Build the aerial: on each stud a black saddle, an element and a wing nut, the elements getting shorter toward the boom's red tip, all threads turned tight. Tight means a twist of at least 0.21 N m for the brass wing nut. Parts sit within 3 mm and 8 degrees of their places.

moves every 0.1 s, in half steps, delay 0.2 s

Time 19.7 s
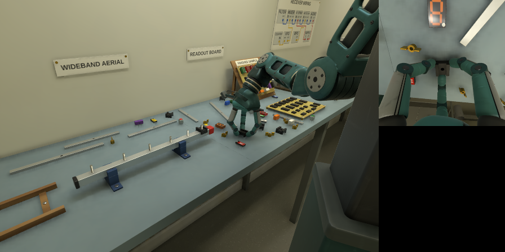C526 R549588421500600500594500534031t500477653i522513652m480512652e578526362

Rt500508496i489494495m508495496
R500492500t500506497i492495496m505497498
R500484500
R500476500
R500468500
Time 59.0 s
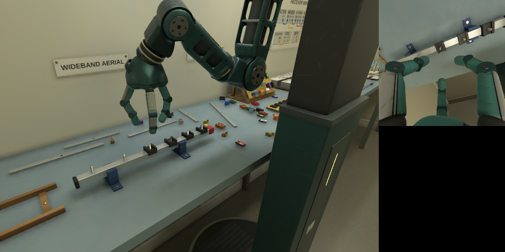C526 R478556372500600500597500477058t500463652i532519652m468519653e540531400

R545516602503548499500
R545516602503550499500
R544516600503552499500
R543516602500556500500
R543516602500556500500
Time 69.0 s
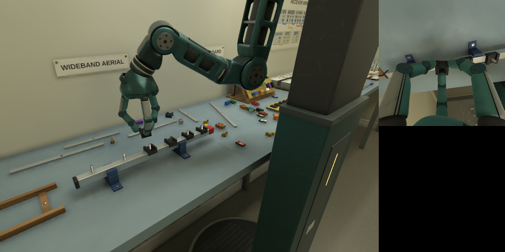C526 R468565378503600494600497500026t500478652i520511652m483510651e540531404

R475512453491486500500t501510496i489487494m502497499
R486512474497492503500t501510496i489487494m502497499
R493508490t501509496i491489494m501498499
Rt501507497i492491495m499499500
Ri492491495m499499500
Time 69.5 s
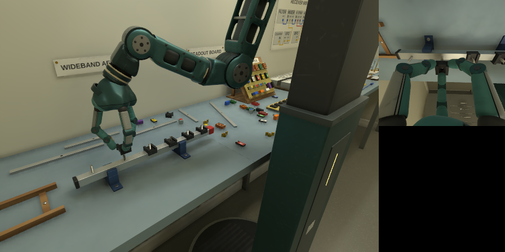C526 R459567361506599487598496518026t500478652i520511652m483510651e530529399

R500500500t501508497i492491495m500499500
Rt500505498i495494497m498500500
R499502502i495494497m498500500
R500506504498500499500i495494497m498500500
R499506506499500497500t500504499i494495498m503498499
R499506506i494494498
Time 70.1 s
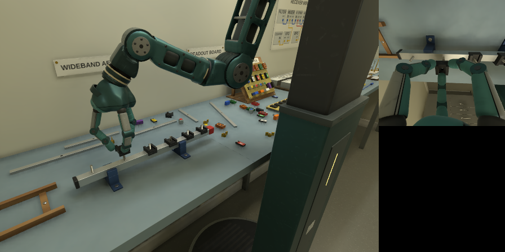C526 R459568361506599486598497518028t500477652i520512652m482510651e530529399

R498510504i494494498
R499514502t500505498i494494497m501499499
R500514500t500506497i493493496m502499498
R500512500t500507497i492492495m504498498
R502508501i492492495
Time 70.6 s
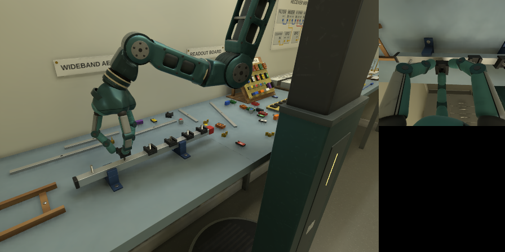C526 R459570362507599486598496518027t500477652i520512652m483510651e530529399

R500504500i492492496
Ri492492496
Ri492492496
Ri492492496
Ri492492496m504497498
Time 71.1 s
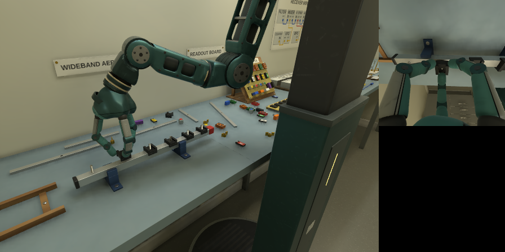C526 R459572362507599486598496518027t500477652i520512652m483510651e531529399

R500502500i492492496
R500508500i492492496
R502514501i492492496
R502514501i492492496m504497498
R499510502i492492496m504497498
R500506500i492492496m504497498
Ri492491496m505497498
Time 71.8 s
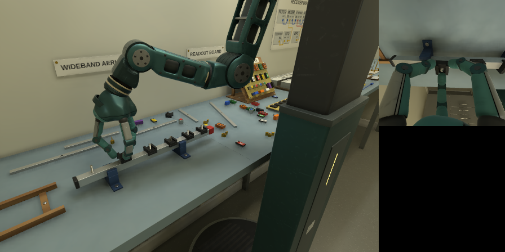C526 R459574362507599486598496518027t500477652i520512652m483510651e531529400

R501508498t500508497i490490495m506496497
R500512500t500507498i492492496m505496498
Rt500502500i497497499m502499500
Rt500499500i501500500m499500501
Rt500499500i501501500m498501501
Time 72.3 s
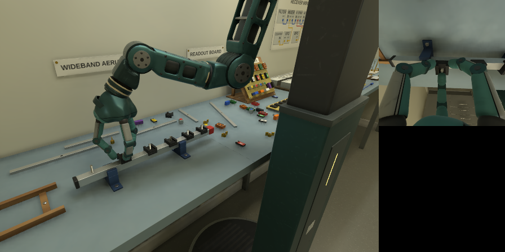C526 R459575362506599486598496518027t500477652i520512652m483510650e531529400

Rt500498500i501501500m497502501
Rt500498500i502501500m497502501
Rt500496500i503502500m495503502
Rm494503502
Rm494504503
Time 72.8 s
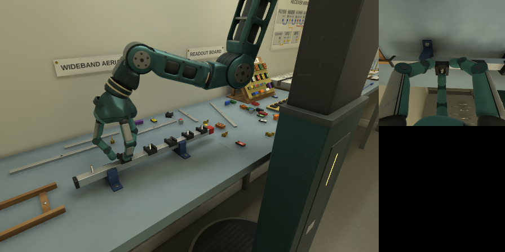C526 R459575362507599485598496518031t500475652i523513652m483510649e531529400

Rm494503503
Rm497502501
Rt500499500
Ri501500500
Rt500499500m499501500
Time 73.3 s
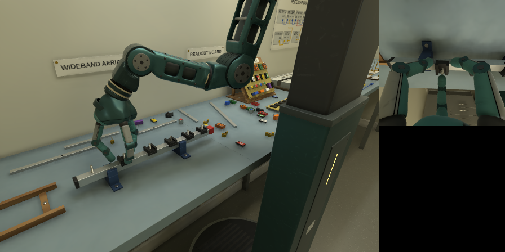C526 R459576362507599486598496518040t500472652i525514652m476514652e532529400

Rt500499500
R500498500m499501501
R500486500
R499472502500502500500
R501460512501508498500
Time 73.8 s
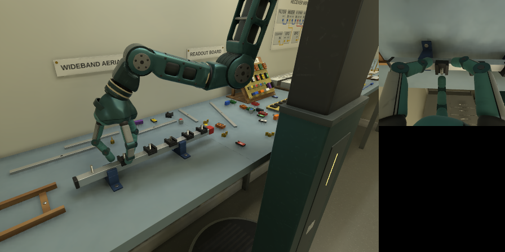C526 R459576362507599486598496518042t500470652i526515652m475515652e532529400

R505456527502516496500
R511466558505532498500
R517484587510548498500
R521498602514556498500
R522504605517558501500
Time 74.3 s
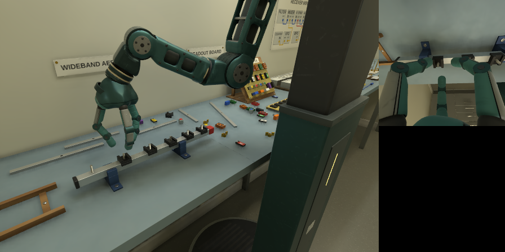C526 R460567368506599487600495506043t500470652i526515652m474515653e532529401

R521508602518558504500
R520512604516560503500
R518514603510558502500
R518516603506558501500
R520516604503558499500
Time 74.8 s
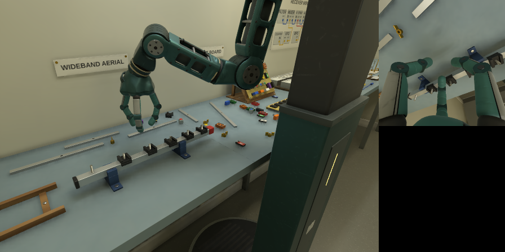C526 R465568395501600497589498455043t500470652i526515652m474515653e540531405

R520516604503558499500
R520516604503558499500
R518514603502558501500
R518514603500558500500
R518514603501558498500
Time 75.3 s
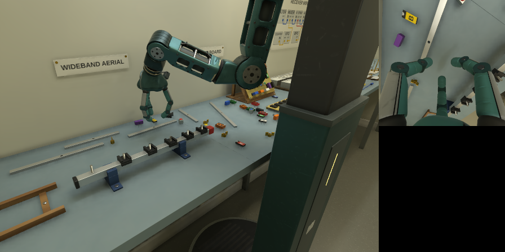C526 R470572422500600499555500416043t500470652i526515652m474515653e544531408

R520514604503558499500
R519514601503558499500
R517512592502552501500
R512510578502544501500
R512506556501530498500
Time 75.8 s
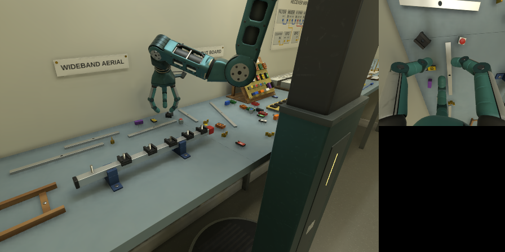C526 R476576449500600499505499400043t500470652i526515652m474515653e538531413

R508504535501520498500
R503502517
hold
hold
hold
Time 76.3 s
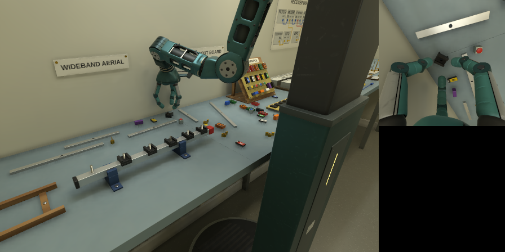C526 R478577462500600499479499402043t500470652i526515652m474515653e533529417

R496514498
R496530500
R496538500
R498538499
R500530500
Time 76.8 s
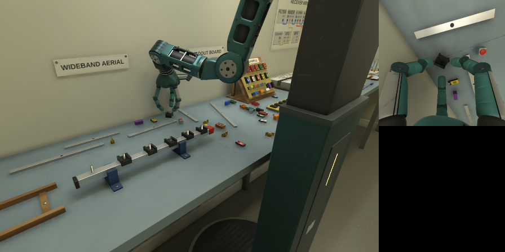C526 R478581462500600500480500402043t500470652i526515652m474515653e533529417

R502522501
R502514501
R500508500
hold
R500500500
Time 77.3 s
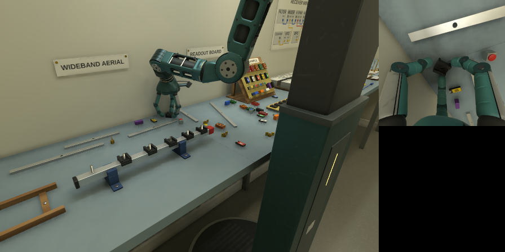C526 R478588462500600500480500402043t500470652i526515652m474515653e534530417

Rt500502500i498499500m503498500
Rt500505500i496498500m505497500
hold
Rt500505500i496498500m505497500
Rt500505500i496498500
Rt500501500i499499500m502499499
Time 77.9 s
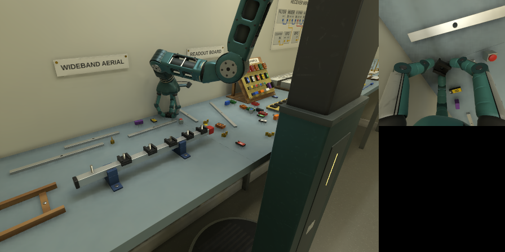C526 R478588462500600500480500402034t500475652i522513652m478513653e534530417

Rt500502499i495497498m506496497
Rt500506497i490494495m511494494
Rt500509496i487492493m514492493
R500494500
R500486500
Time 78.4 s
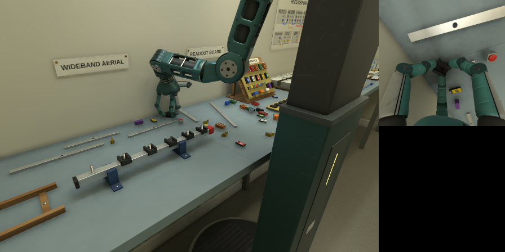C526 R478588462500600500480500402028t500479651i521512652m481511652e534530417

R501474498t500506497
R504466495
R504460495
R504460495
R502472496
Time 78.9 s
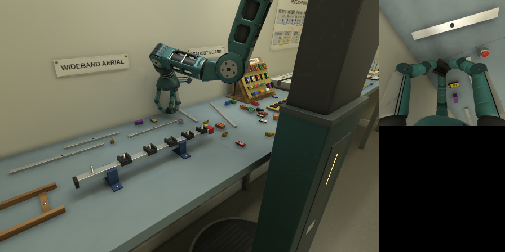C526 R478583462500600500480500402027t500479651i520512651m481511652e534530417

R501488498
hold
hold
R487498490503506503500
R473494477504514506500
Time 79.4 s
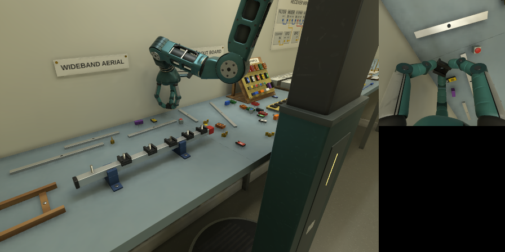C526 R478577461500600500480500402027t500479651i520512651m481511652e534530417

R457490460506520511500
R443488447506526516500
R429488434504530520500
R424488425501532522500
R422490422495534526500
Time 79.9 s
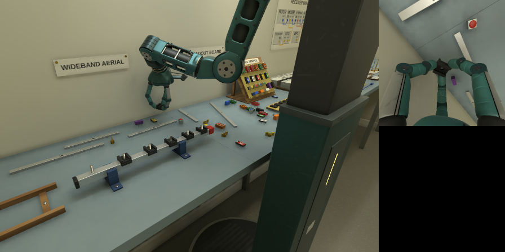C526 R468575452491599505464501407027t500479651i520512651m481511652e530529415

R422492420490534526500
R423492418487534527500
R426492417483536527500i487494495m514493494
R429494416478538529500t500505498i487494495m514493494
R431494415474538528500i487494494m514493493
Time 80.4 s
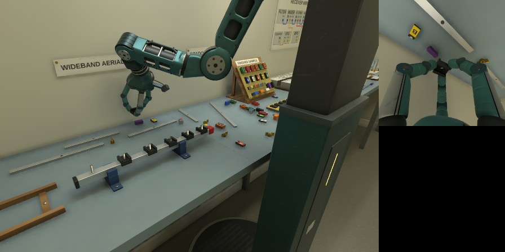C526 R447573431470595505439485422027t500479651i520512651m481511652e520526411

R437494411469542525500i487494494m513494494
R444492406464548521500i487494494m513494494
R456492400460554515500i487494494m514494494
R467492401458556509500i487494494m514494494
R478492400456558500500i487494494m514494494
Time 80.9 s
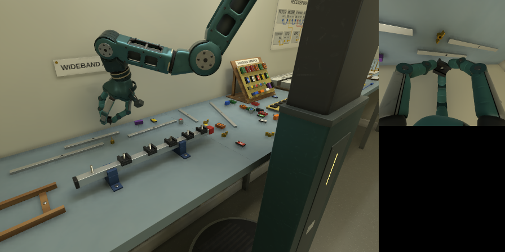C526 R430571408451587498421454458027t500479651i520512652m481511652e511522406

R491490401458560491500i487494494m514494493
R506490401460560482500i487494494m514494493
R517492402464560472500i487494494m514494493
R530488402469558466500i487494494m514494494
R541486402476556462500i487494494m514494494
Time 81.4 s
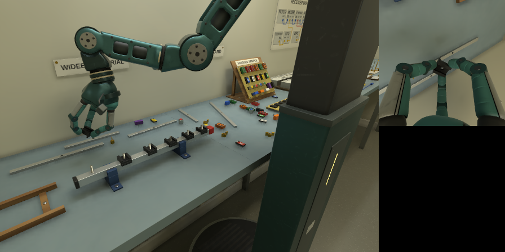C526 R427569384452587494413453515027t500479651i520512652m481511652e504517401

R549486404486554458500i486494494m514494494
R552488407493550457500i486494494m514494493
R549498419500542462500i486494494m514494493
R540508437504534469500i486495494m514494493
R525516461505522480500i486495494m514494494
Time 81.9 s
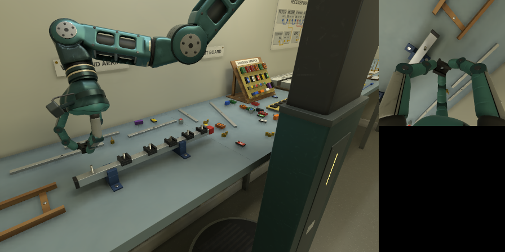C526 R439566356484599496425490566027t500479651i520512652m481511652e498511392

R511518481502512490500i486495494m514494494
Ri486495494m514495494
R502504501i486495494m514494493
Ri486495494m514494493
Ri486495494m514495493
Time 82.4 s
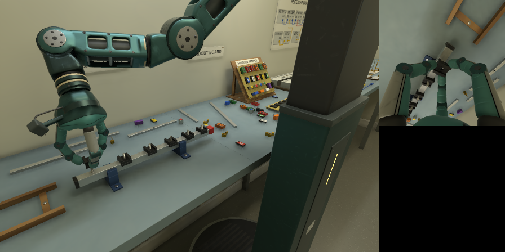C526 R444569349497600500435498576027t500479651i520512652m481511652e496507386

Ri486495494m514495494
R498500499i486495494m514495494
R496502498i486495494m514495494
R498508499i486495494m514495494
R500512500i486495494m514495494
R500514500i486495494m514495494
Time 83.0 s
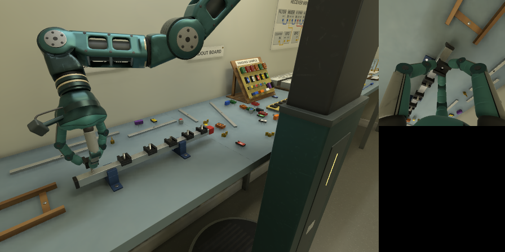C526 R444570349496600500434498575027t500479651i520512652m481511651e496507386

R500510500i486495494m514495494
R500508500i486495494m514495494
Ri486495494m514495494
R500502500i486495494m514495494
Ri486495494m515495494
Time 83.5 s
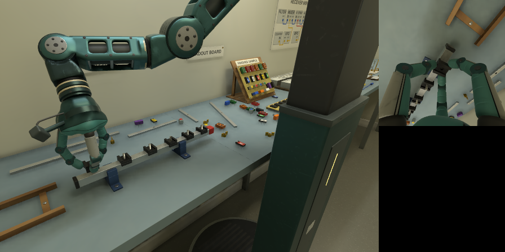C526 R444573349496600500434498575027t500479651i520512652m481511651e495507386

R500500500502500501500i486495494m515495494
R500500500i486495494m515495494
Ri486495494m515495494
Ri486495494m515495494
R500508500i486495493m515495493
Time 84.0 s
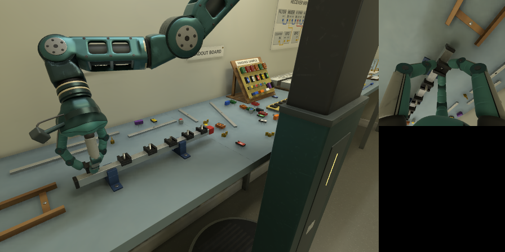C526 R444573349496600501434497575027t500479651i520512652m481511652e495507386

R500514500501500498500i486495494m515495493
R500514500t500505499i486495494m515495493
R499508502i486495494m515495493
R500504500t500505498i486495494m515495493
R501502498i486495494m515495493
Ri486495494m515495493
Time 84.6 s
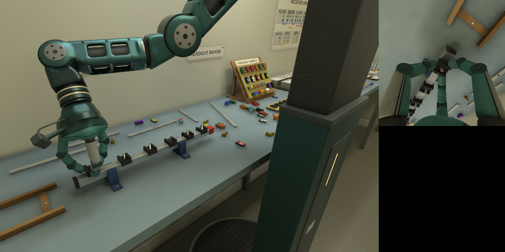C526 R444576349497600501434497575027t500479651i520512651m481511652e494506385

R500502500t500504499i489496496m511496496
Rt500501500i496499499m504499499
Rt500499500i501500500m499500500
Rt500499500m499501500
R499502502t500498500i501501500m498501500
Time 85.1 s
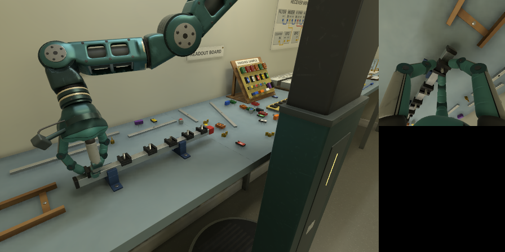C526 R444576348497600501434497575028t500479652i521512652m481511652e494506385

Rt500498500i502501500m498501500
Rt500495500i504502500m495503500
Rt500495500i505503500m494504501
Rt500495500i505503500m493504501
Rt500497501
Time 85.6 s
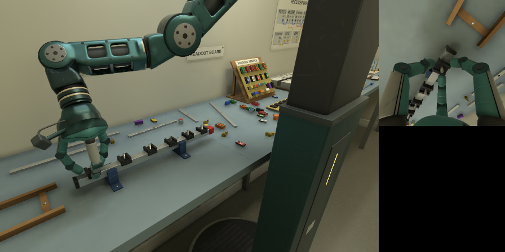C526 R444576349497600501434497575037t500474652i524514652m478513651e494506385

Ri499500501
Rm500500501
Ri498499500m501499500
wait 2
R500486500
R500470500
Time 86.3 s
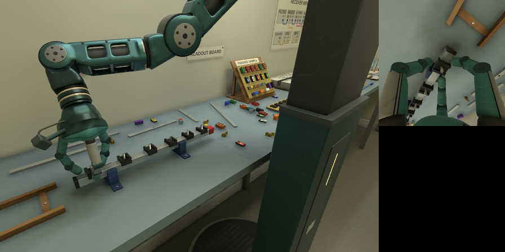C526 R444576349497600501434497575044t500470653i526515652m473516652e494506385

R500454500499500497500
R502448501
R500444500498500495500
R500452500
R499470502
